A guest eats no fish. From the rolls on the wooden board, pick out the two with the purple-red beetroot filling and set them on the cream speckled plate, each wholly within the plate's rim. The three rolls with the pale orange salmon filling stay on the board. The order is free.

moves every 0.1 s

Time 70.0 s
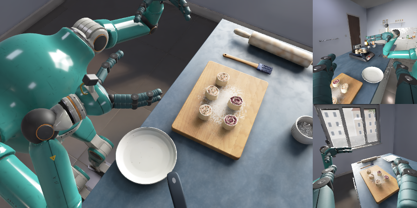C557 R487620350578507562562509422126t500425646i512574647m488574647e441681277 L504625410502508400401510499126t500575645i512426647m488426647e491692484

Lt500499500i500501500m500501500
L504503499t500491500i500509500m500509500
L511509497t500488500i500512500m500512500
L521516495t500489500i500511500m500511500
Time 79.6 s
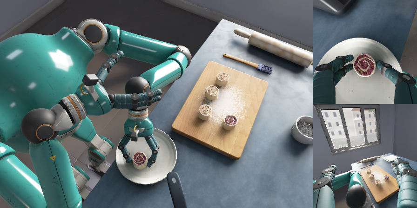C557 R487620350578507562562509422126t500425646i512574647m488574647e441681277 L486700329499580440401509514052t500535646i512466647m488466647e522683422

hold
hold
hold
L502492503t500505500i500495500m500495500
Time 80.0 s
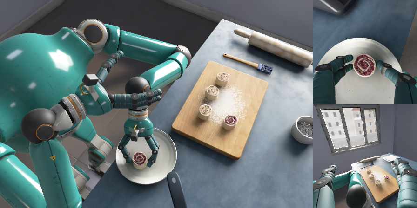C557 R487620350578507562562509422126t500425646i512574647m488574647e441681277 L486699329499580440401509514053t500535646i512466647m488466647e522683422

L506484507
L514478512
L524477517t500502500
L533479520500496500500
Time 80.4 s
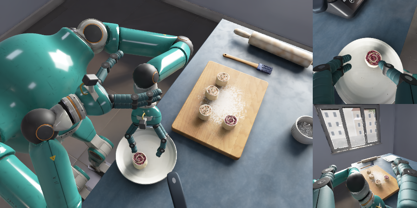C557 R487620350578507562562509422126t500425646i512574647m488574647e441681277 L494690335499580440401509513062t500540646i512461647m488461647e524677429

L540481522500492500500m500499500
L543485523499488500500
L544488523499486500500
L545490522499484500500e495493526
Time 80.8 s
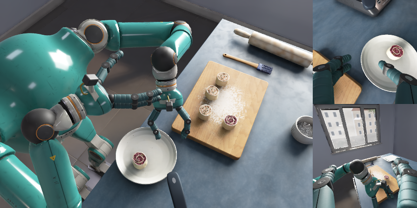C557 R487620350578507562562509422126t500425646i512574647m488574647e441681277 L513684345511579440401509495062t500540646i512461647m488461647e523671443

L544492522499482500500
L545494522500482499500
L545494521500482499500
L545497521499483499500
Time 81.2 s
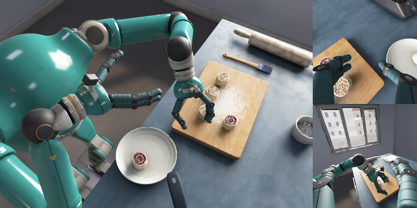C557 R487620350578507562562509422126t500425646i512574647m488574647e442681277 L533681354527579444406509468062t500540646i512461647m488461647e520668453

L545499521499484499500
L544501520500486500500
L542502518500489500500
L536505515500493499500
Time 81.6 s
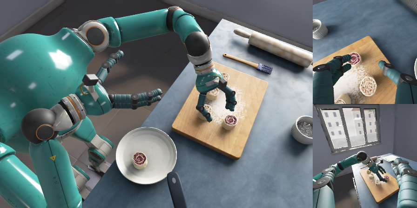C557 R487620350578507562562509422126t500425646i512574647m488574647e442681277 L552682363537578450413509451062t500540646i512461647m488461647e518666458

L529506512500496499500
L520507507
L511508502
L505505500
